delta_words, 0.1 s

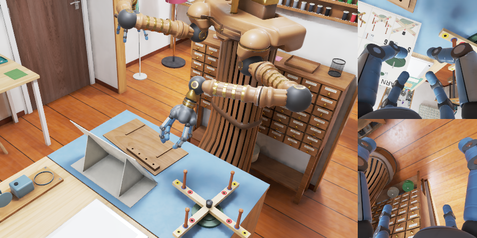R -278 882 2223, -1 100 0, 34 1 94, 195, tips 0 -110 179, 109 0 179, 0 109 179, -109 0 179. L 20 962 1172, -36 87 -33, 82 47 32, 60, tips 0 40 179, 40 0 179, 0 -40 179, -40 0 178. Base. Camera 1204, 3 58 81, 100 -5 0

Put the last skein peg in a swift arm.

R right 0 tipaway 0 L left 10 up 5 away 16 tipnear 2 ccw 2 tipleft 4t500500500i500500500m500500500r500500500
